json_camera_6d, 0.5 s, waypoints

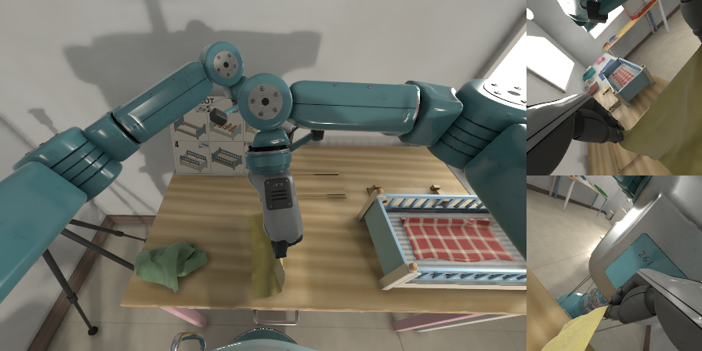R 30 112 355, 0 66 75, 14 74 -66, 0, tips 16 42 125, 21 51 126, 6 46 125. L 30 -54 500, 0 66 75, -100 1 0, 0, tips 15 -45 125, 22 -51 126, 5 -47 126. Base. Head 0 49. Camera 1420, 0 -66 -75
{"right": {"position": [0.030, 0.112, 0.355], "rotation": [0.991, -0.100, 0.093, 0.136, 0.743, -0.656], "gripper": 0.000, "thumb": [0.016, 0.042, 0.125], "index": [0.021, 0.051, 0.126], "middle": [0.006, 0.046, 0.125]}, "left": {"position": [0.030, -0.054, 0.500], "rotation": [0.008, 0.749, -0.662, -1.000, 0.006, -0.004], "gripper": 0.000, "thumb": [0.015, -0.045, 0.125], "index": [0.022, -0.051, 0.126], "middle": [0.005, -0.047, 0.126]}, "base": [0.000, 0.000, 0.000], "head": [-0.001, 0.849]}

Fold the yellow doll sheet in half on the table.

{"right": {"position": [0.070, 0.138, 0.384], "rotation": [0.990, -0.103, 0.093, 0.138, 0.742, -0.656], "gripper": 0.001, "thumb": [0.018, 0.072, 0.110], "index": [0.019, 0.030, 0.116], "middle": [0.005, 0.037, 0.119]}, "left": {"position": [0.069, -0.028, 0.529], "rotation": [0.007, 0.747, -0.665, -1.000, 0.007, -0.003], "gripper": 0.000, "thumb": [0.020, -0.084, 0.104], "index": [0.018, -0.024, 0.112], "middle": [0.006, -0.034, 0.117]}, "base": [0.000, 0.000, 0.000], "head": [-0.001, 0.849]}
